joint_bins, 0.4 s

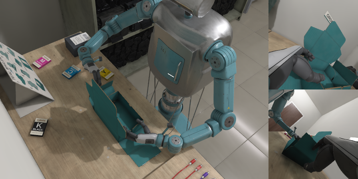R joints 28 45 -34 86 138 -54 -93, 469 -154 80, 19 73 -65, 17 63 76, 36, tips 15 12 124, 15 82 125, 6 43 74. L joints 10 31 -14 92 119 -41 -10, 475 147 79, -1 -99 -14, -99 2 -12, 64, tips 20 -7 125, 21 -86 125, 7 -86 125. Torso joints 348. Base. Camera 919 648 1169, -42 -48 -77, -79 61 5

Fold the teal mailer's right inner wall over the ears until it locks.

139 115 112 132 120 149 134 96 128 128 128 128 128 128 128 128 128 128 128 128 128 128 128 128 168 128 128 128 128 128 128 128 128 128 128 128 128 128
